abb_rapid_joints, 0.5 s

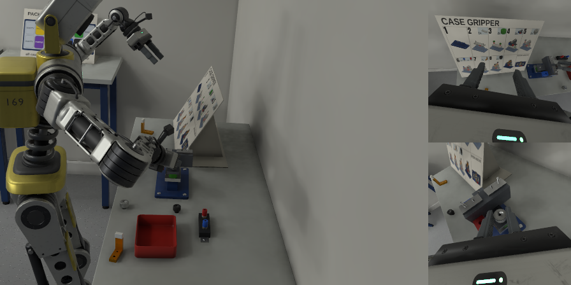R joints 71 64 -107 135 5 -31 -113, 383 -88 115, 56 62 -54, 74 -67 0, 26. L joints -1 66 40 126 -89 87 -1, 393 354 329, 66 -34 -67, -46 -89 0, 62. Torso joints 473. Base. Camera 99 -1420 821, 27 87 -42, 96 -26 8
T_ROB_R: MoveAbsJ [71.2,63.5,-107.3,135.1,5.2,-31.3,-113.4], vmax, fine, tool0;
T_ROB_R: g_MoveTo 26.3;
T_ROB_L: MoveAbsJ [-0.8,65.7,39.8,125.6,-89.4,86.8,-0.5], vmax, fine, tool0;
T_ROB_L: g_MoveTo 62.4;
Set_torso [472.9];
Set_base [0.0,0.0,0.0];

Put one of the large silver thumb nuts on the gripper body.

T_ROB_R: MoveAbsJ [71.5,63.6,-107.4,135.2,5.5,-31.3,-113.6], vmax, fine, tool0;
T_ROB_R: g_MoveTo 41.2;
